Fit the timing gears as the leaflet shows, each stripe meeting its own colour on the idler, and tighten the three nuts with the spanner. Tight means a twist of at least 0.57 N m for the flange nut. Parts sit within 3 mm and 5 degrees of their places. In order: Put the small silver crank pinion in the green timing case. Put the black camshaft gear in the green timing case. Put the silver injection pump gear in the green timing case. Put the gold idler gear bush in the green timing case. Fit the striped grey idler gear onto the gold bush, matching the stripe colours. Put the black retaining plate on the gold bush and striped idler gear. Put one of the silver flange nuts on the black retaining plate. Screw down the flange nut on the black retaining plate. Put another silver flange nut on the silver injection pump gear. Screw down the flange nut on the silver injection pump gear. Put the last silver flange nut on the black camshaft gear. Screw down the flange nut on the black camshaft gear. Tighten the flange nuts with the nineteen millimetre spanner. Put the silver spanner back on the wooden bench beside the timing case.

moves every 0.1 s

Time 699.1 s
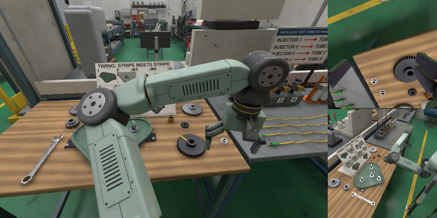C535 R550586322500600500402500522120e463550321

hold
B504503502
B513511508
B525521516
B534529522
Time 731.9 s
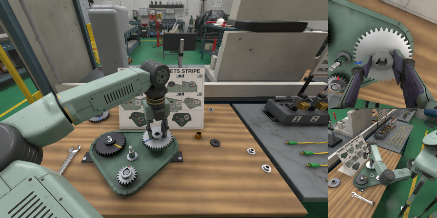C535 R493598351500600500594500533043e429550287

R501501499
R500501500
R499501500
R500501500
R500502500
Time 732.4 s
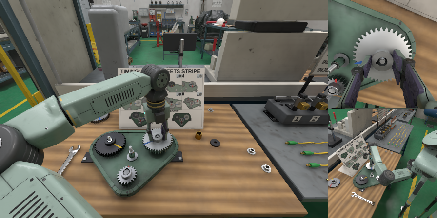C535 R493601351500600500594500533043e429551287

R500501500
R500501500
R500501500
R500501500
R500501500
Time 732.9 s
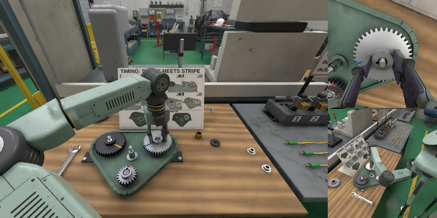C535 R493605351500600500594500533043e429552287

R500501500
R500501500
R500500500
hold
hold
R500496500
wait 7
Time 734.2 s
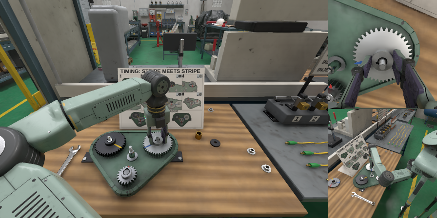C535 R493606351500600500594500533043e428553287

R500500500500500500515
R500500500500500500514
R500500499
hold
R500499499
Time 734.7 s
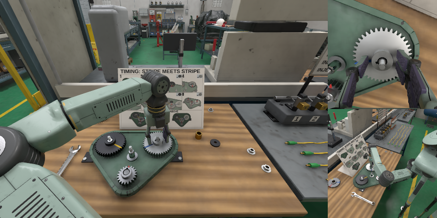C535 R493606351500600500594500533057e428553288

R500494500
R500487500
R500477500
R500471500
R500474500
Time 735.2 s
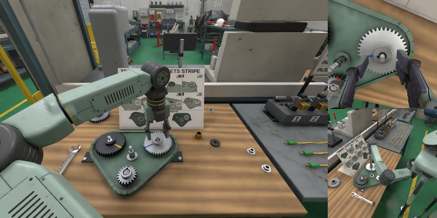C535 R493598351500600500594500533057e430549287

R500481500
R500491500
hold
hold
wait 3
R500501500
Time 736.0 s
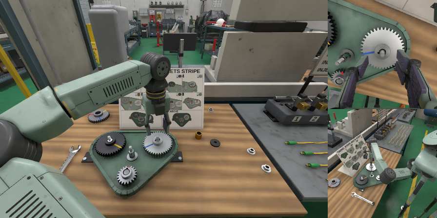C535 R493593351500600500594500533057e431547287

hold
hold
hold
B501503500
B502510499
R499500501 B504520498
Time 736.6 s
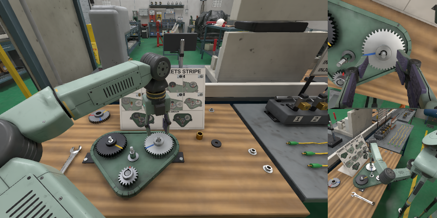C535 R493593351500600500594500533057e431547287

B506528497
B508534497
B508535497
B508533497
B506527498
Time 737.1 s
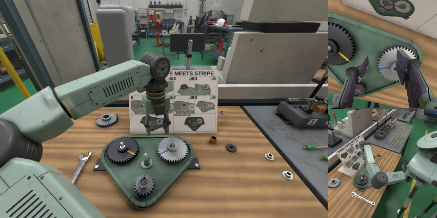C535 R493593351500600500594500533057e432547286

B504519499
B502509499
hold
hold
hold
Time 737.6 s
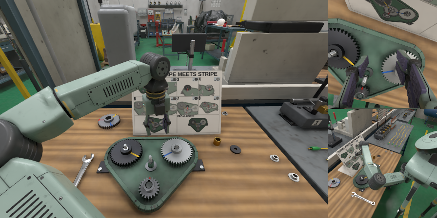C535 R493593351500600500594500533057e430547287

hold
hold
hold
R501491500
R504483500500501500500
R514484501500505500500
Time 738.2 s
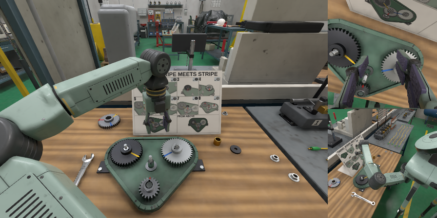C535 R493589351500600500595500533057e432545287

R525492502500510500500
R540502504500516500500
R551508505500520500497
R559511505500523500500
R559510505500523500500
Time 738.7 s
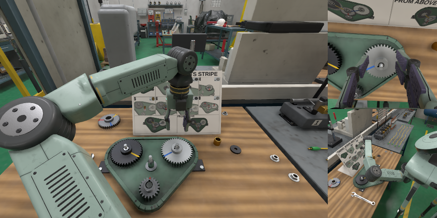C535 R515590353500600500600500504054e443545302

R559510506500523500500
R559510506501523499500
R561511505501524499500
R559512505500523499500
R551516505500520499497
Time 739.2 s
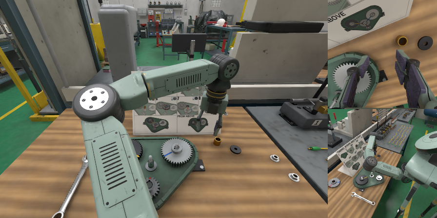C535 R546596356499600499592500462054e465548320

R540521504501516499497
R525523503501509499500
R511522501501504499500
R501514501
R500505500
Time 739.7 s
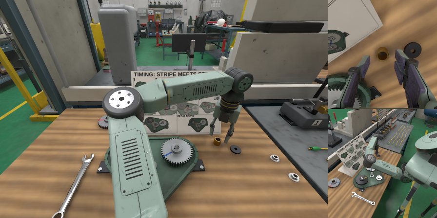C535 R558606357500600500585500448051e474553326

hold
hold
R499507501500500500496
R500514500500500500492
R500518500
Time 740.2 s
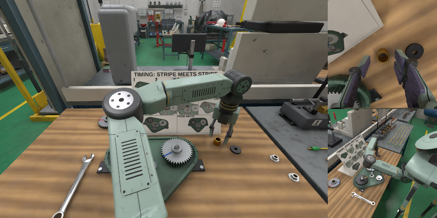C535 R558609357500600500585500448047e473554327

R500516500
R500509500
hold
hold
R500500500500500500478
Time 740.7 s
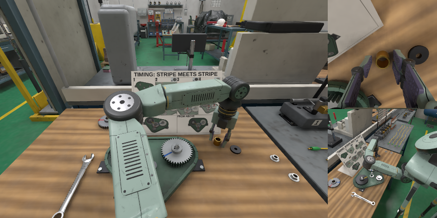C535 R558613357500600500585500448043e473556327

hold
hold
hold
hold
hold
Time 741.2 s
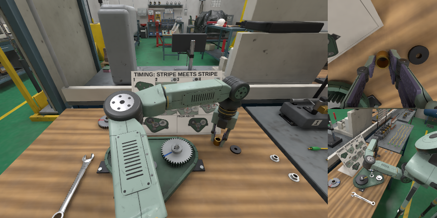C535 R558613357500600500585500448028e473556327

hold
R500500500499500500490
hold
hold
hold
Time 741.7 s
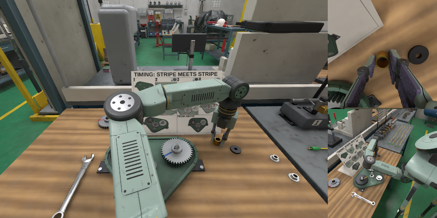C535 R558613357500600499585500448027e473556327

hold
R500490500
R498478499500499500500e500491497
R492464496501496500500e495485493
R483456493501492500500
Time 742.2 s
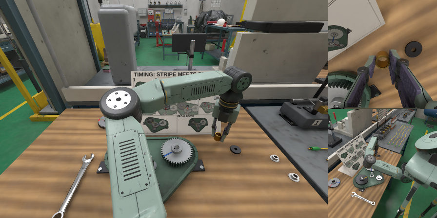C535 R556603356500600500587500451027e472553326

R469463487500486501500
R458475482499480501500
R451486479499477500500
R449492478499476500500
R448495477499476500500
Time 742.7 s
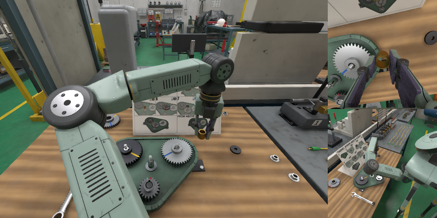C535 R533592346500600501599500486027e453545311

R447496477499475501500
R447495477499475501500
R448495477499475500500
R448495477499475500500e466502451
R447495477499475500500e468510453
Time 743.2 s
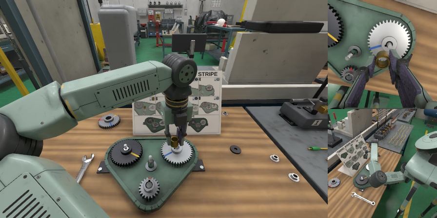C535 R506589334500600501595499531027e433543287

R449495478499476501500e473511455
R454498480499478501500
R465505485499483501500
R478513490499490500500
R489518496
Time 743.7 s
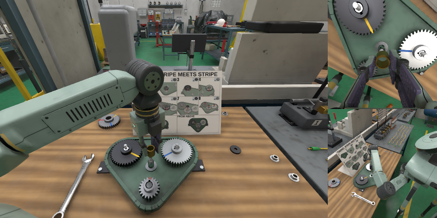C535 R487592326500600500582500557027e422548267

R496519499500498500500
R500517500
R501515500
R500508500
hold
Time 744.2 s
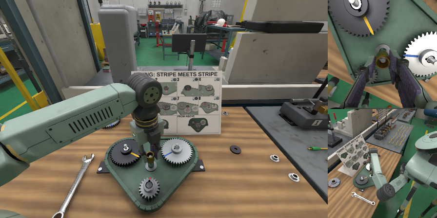C535 R487599326500600500581500558027e421551266

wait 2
R500500500
R501502501
R501504501
R500505500
R500505500
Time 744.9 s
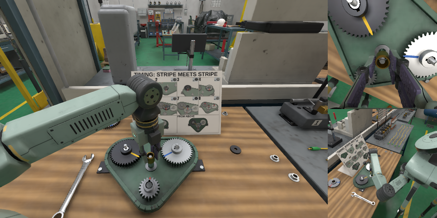C535 R487600326500600500581500558027e421551266

R500505500
R500506500
R500506500
R500506500
R500505500
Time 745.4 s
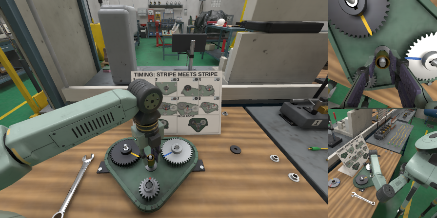C535 R487603326500600500581500558027e420553266

R500505500
R500505501
R500505501
R500505500
R500505500
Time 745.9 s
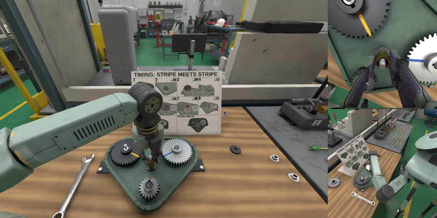C535 R487606326500600500581500558027e420554267

R499506500
R500505500
R500503501
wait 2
R500500500
hold
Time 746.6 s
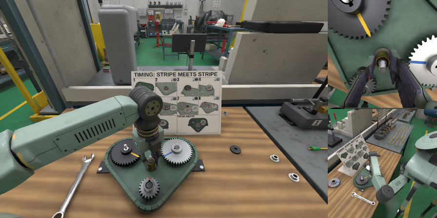C535 R487608326500600500581500558027e420554267

hold
hold
R500500500500500500515
hold
hold
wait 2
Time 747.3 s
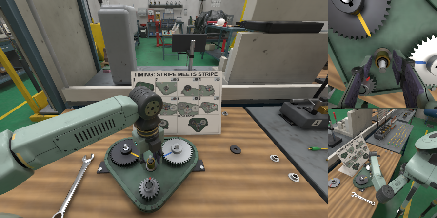C535 R487608326500600500581500558042e420554266

hold
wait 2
R500490500
R500479501
R499468501
R496464504500500500503
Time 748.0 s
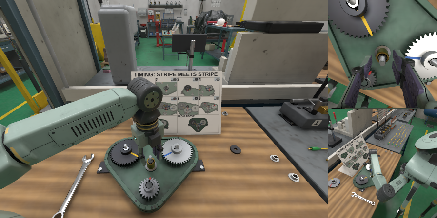C535 R487600326500600500581500558042e421551266

R487473513
R478487524499500500505
R468498535
R461502542500500501504
R457504544
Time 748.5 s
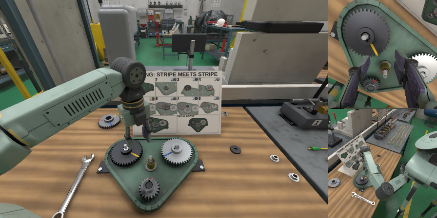C535 R474593340500600499581500558052e422551269

R458504544501501501504
R457504545501502500500
R458503545501504500504
R457503546501509501500
R459503545501516501504
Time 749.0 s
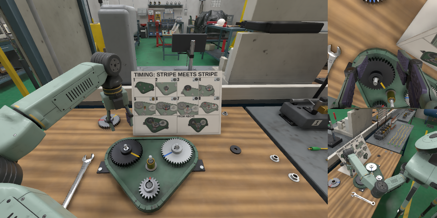C535 R453594363501600499585500552060e424555280

R460504544501525501500
R463504542501533501500
R470503535502539501500
R477502528502543501504
R483502522502543501500
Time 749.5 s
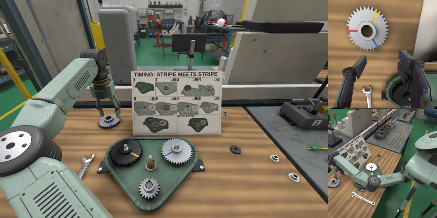C535 R435596382501600499600499495067e431559296

R485502520501544501500
R486502519501544501500
R486502519501543501500
R488507517501538501500
R491514513501530501503
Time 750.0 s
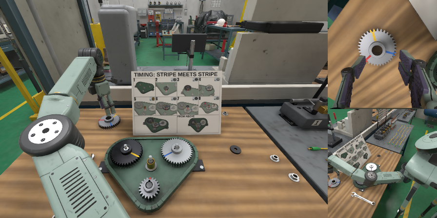C535 R428597392501600499569499428068e439560306

R494520508501519501500
R497521503501508501500
R499514501500502500500
hold
hold
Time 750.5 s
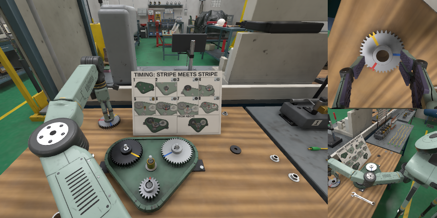C535 R426605394500600500555500417071e439564307

hold
hold
hold
R500507500500500500495
R500514500500500500490
R500518499
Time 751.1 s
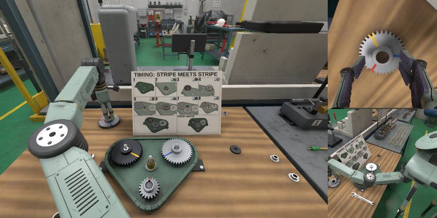C535 R426608394500600500556500417067e438565307

R500516500
R500509500
hold
hold
R499500500500500500476
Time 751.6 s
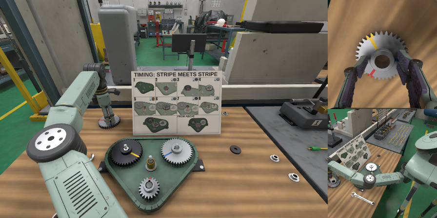C535 R426612394500600500556500417061e437567306

hold
R500500500
hold
hold
hold
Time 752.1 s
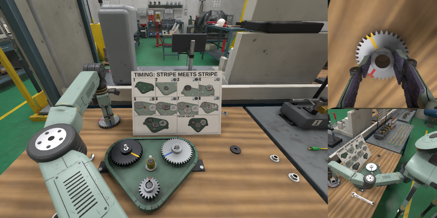C535 R426612394500600500556500417047e437567306

hold
hold
hold
hold
R500489500
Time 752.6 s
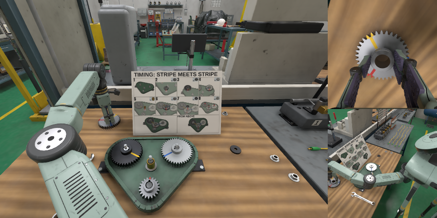C535 R426612394500600500556500417047e437567306

R501477499500498500500
R504459494500493500500
R508447487501486501500
R513455478501474500500
R516472470500464500500
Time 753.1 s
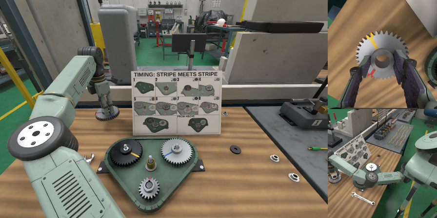C535 R430594387500600500577501436047e436559302

R519486465500459500500e479486464
R521490463500456500500e481484462
R521493462500456499500e484487465
R521493463500456499500e487487466
R525493461500458499500e489486466
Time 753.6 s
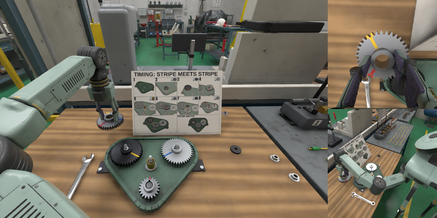C535 R441592368499600501600501510047e427552283

R530492458499460499500e490490467
R535492457499467499500e492492470
R539492458500474499500
R542491461500484499500
R544491462499491499500e499493485
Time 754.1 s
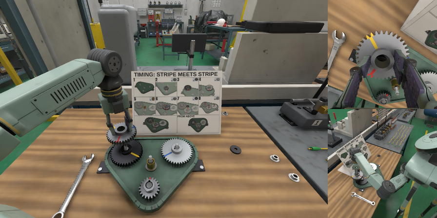C535 R460589347499600500584500554047e423546267

R545492463499496500500e499497490
R547493464e497503496
R547492464500500499500e498506502
R544494467e500502504
R534502474e501498502
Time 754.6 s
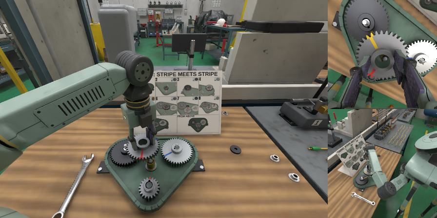C535 R483588329499600500583500556047e422547265

R522509483
R511513492
R504514498
R501512500
R500509500
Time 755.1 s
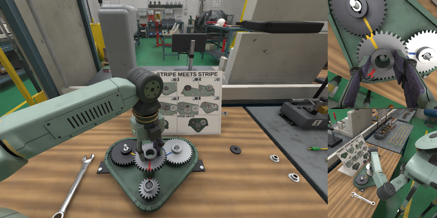C535 R488596326500600500583500556047e422549266

R500504500
R500499500
hold
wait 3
R500499500
R500501499
